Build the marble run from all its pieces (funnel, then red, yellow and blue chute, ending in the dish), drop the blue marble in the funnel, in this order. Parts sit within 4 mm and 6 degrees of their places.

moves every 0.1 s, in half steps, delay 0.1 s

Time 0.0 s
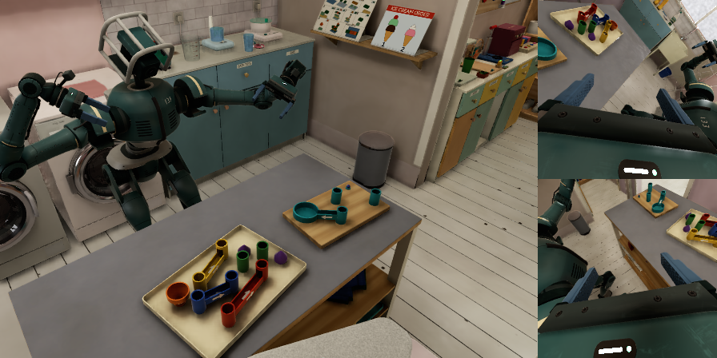C535 R375639528581556520527495404110e293673507 L503649572448542426416460537110e498677658

hold
R500496500 L500496500
R500484500e500484500 L500484500e500484500
R500470500e502470499 L500470500e500468500
R500456500e498454501 L500456500e500456500
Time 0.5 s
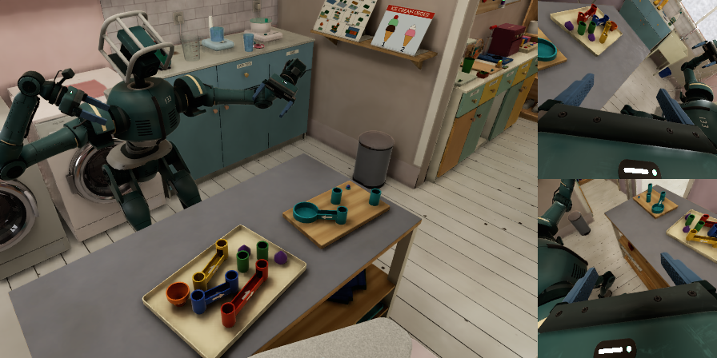C535 R374636528581556520527495404110e293669507 L503646572448542426416460537110e498673658

R500446500e489440509 L500446500e502452496
R500452500e490446507 L500452500e500456497
R500458500e497458502 L500460500e500462497
R502460499e500462500 L500462500e500462500
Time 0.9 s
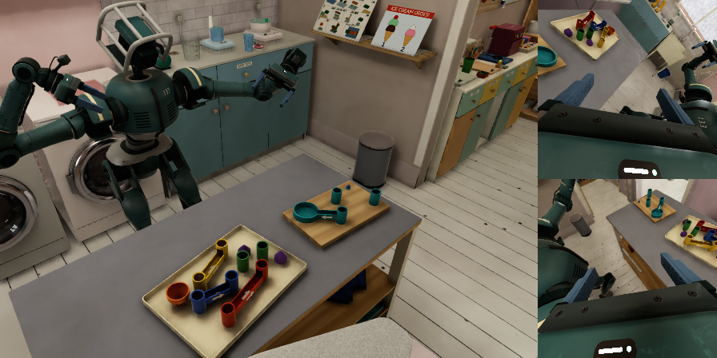C535 R374626528581556520527495404110e291659508 L503636572448542426416460537110e498664657

R500460500e498460501 L500460500e500460500
R500464500e500464500 L500462500e498462501
R500460500e502460499 L500460500e500460500
R503458500e502458499 L500460500e500460500
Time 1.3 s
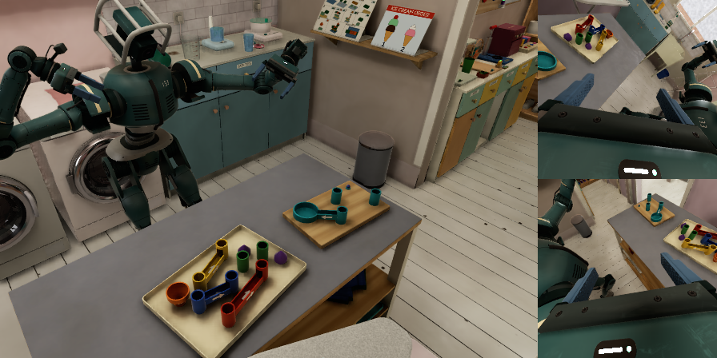C535 R374618528581556520527495404110e291651508 L503628572448542426416460537110e498656657

R500458500e500458500 L500460500e500460500
R500462500e502464499 L500464500e500462503
R500474500e510478493 L500472500e498466507
R500488500e514492492
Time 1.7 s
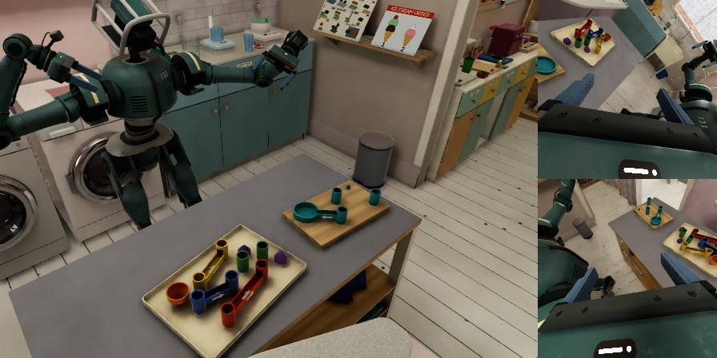C535 R375610528581556520527495404110e292643507 L503620572448542426416460537110e498648658

R500498500e505502496 L500498500
Re500502500
hold
hold
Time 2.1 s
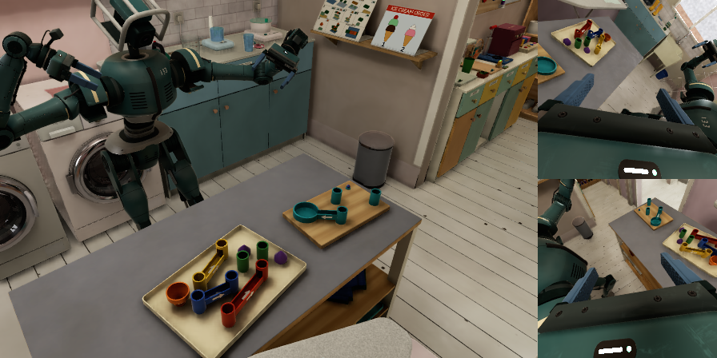C535 R375610528581556520527495404110e293643507 L503620572448542426416460537110e498647658

hold
B501501496
B503502488
B505504478
B507505469
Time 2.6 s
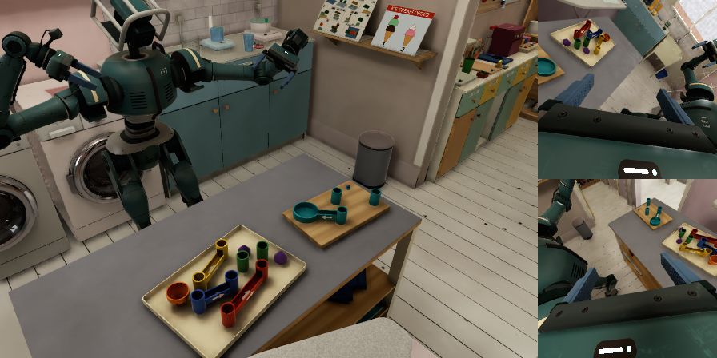C535 R373610528581556518525495403110e291643509 L502620569446542427417460539110e501647654

B509506461
B511507453
B512509445
B514510438
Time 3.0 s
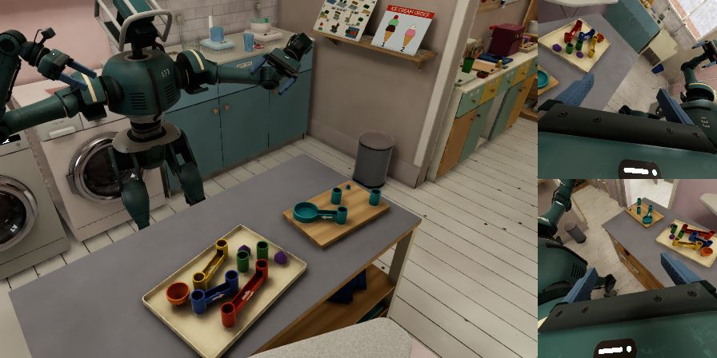C535 R367610527583556508513495401110e282643519 L500620553438542434422460548110e509647636

B515511432
B517511428
B518512423
B519513419
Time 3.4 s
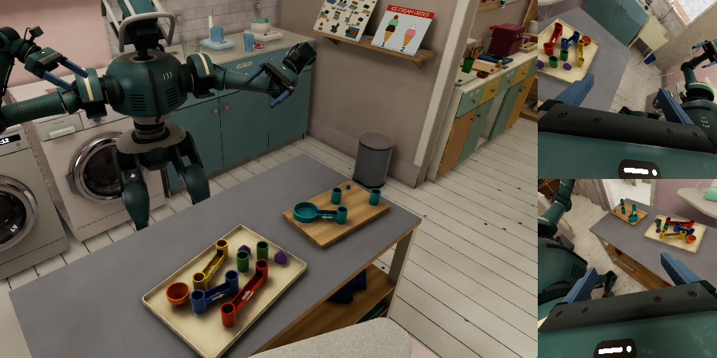C535 R357610528583556492493495400110e272643537 L493620526426542448433460563110e518647605

B519513416
B519513415
B520513414
B520513414
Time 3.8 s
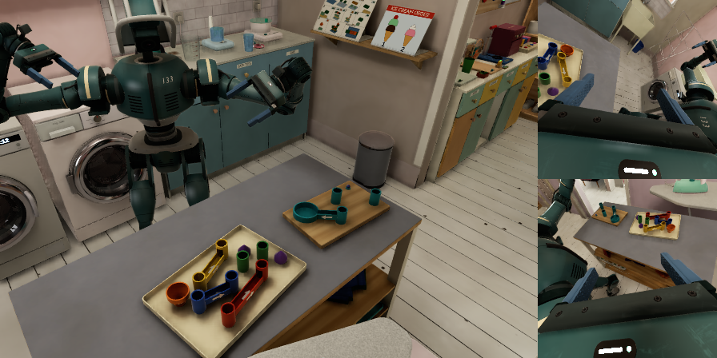C535 R345610532578556472469495405110e264643562 L476620497415542467450460577110e520647567

B520513416
B519513418
B518512421
B517511425
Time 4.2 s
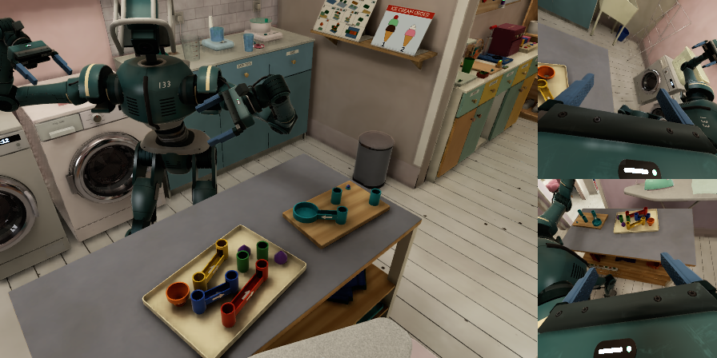C535 R335610538569556454447495415110e263643586 L453620473410542488470460587110e513647530

B516511431
B515510437
B513509443
B511508451
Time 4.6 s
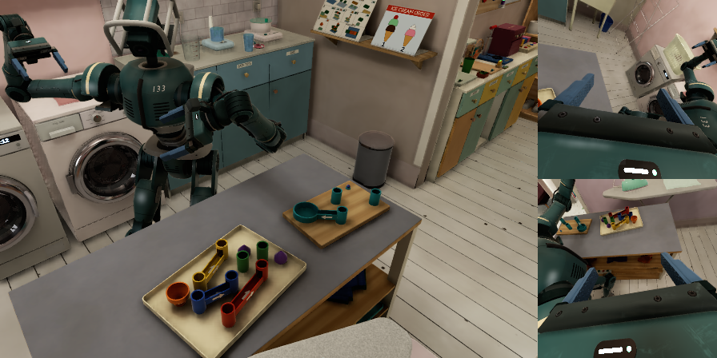C535 R327610544559556441432495427110e266643605 L431620457409542506488460591110e501647503

B509507458
B507506467
B505504475
B503502485
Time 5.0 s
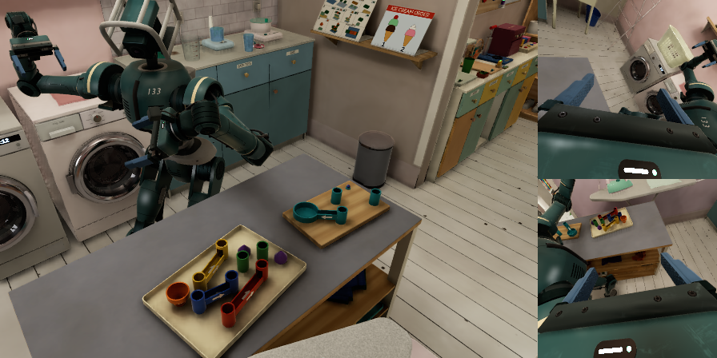C535 R324610549552556435424495436110e270643615 L417620451411542517498460592110e493647490

hold
hold
hold
hold
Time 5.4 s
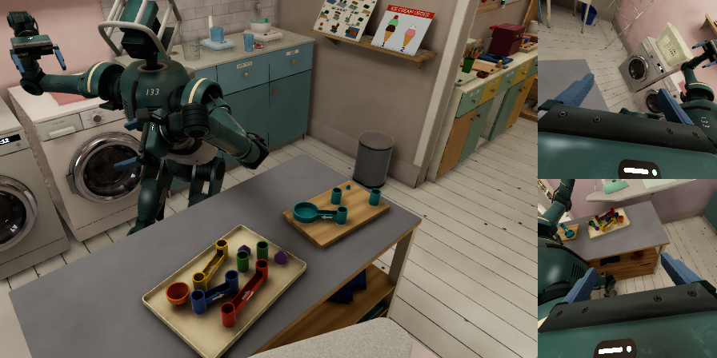C535 R323610550551556434423495437110e270643616 L414620450411542518500460592110e492647489

hold
E502500
E516497
E544492
E578486
